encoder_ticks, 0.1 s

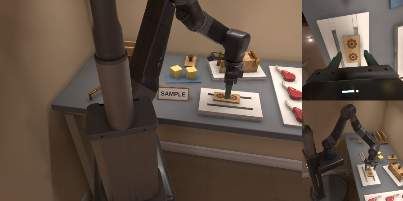R joints 60 36 88 0 56 -124, 249 -451 68, 0 0 -100, 90 -44 0, 70. Torso joints 457. Base. Camera -524 -8 704, 77 -12 -63, -18 -98 -4
2727,2459,3046,2050,2688,642,70,457,0,0,2048

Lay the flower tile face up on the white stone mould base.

2726,2478,3064,2046,2644,646,70,457,0,0,2048
